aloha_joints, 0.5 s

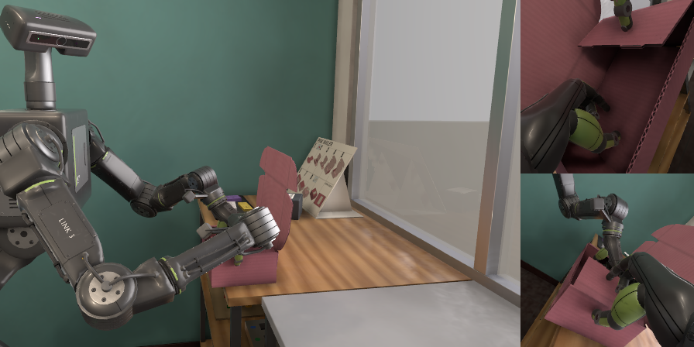R joints 34 35 -26 91 107 -77 -65, 455 -112 84, 0 52 -85, 0 85 52, 35, tips 15 13 124, 15 83 125, 6 44 74, -10 40 66, -21 39 60. L joints 38 23 -47 109 33 -80 20, 473 38 18, 1 1 -100, -82 57 0, 22, tips 15 -21 124, 15 -72 125, 6 -43 74, -10 -40 66, -21 -39 59. Torso joints 350. Base. Camera 303 -1100 444, 20 96 -17, 98 -20 2
[0.672, 0.408, -0.826, 1.899, 0.582, -1.396, 0.356, 0.23, 0.015, -0.021, 0.124, 0.015, -0.072, 0.125, 0.006, -0.043, 0.074, -0.010, -0.040, 0.066, -0.021, -0.039, 0.059, 0.598, 0.617, -0.447, 1.582, 1.870, -1.352, -1.129, 0.37, 0.015, 0.013, 0.124, 0.015, 0.083, 0.125, 0.006, 0.044, 0.074, -0.010, 0.040, 0.066, -0.021, 0.039, 0.060, 0.350, 0.000, 0.000, 0.000]

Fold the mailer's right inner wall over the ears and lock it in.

[0.654, 0.415, -0.831, 1.895, 0.570, -1.373, 0.352, 0.24, 0.015, -0.019, 0.125, 0.015, -0.072, 0.125, 0.006, -0.043, 0.074, -0.010, -0.040, 0.066, -0.021, -0.039, 0.059, 0.778, 0.615, -0.650, 1.676, 1.581, -1.412, -0.872, 0.18, 0.016, 0.021, 0.124, 0.016, 0.075, 0.125, 0.006, 0.044, 0.072, -0.010, 0.040, 0.063, -0.021, 0.039, 0.058, 0.349, 0.000, 0.000, 0.000]
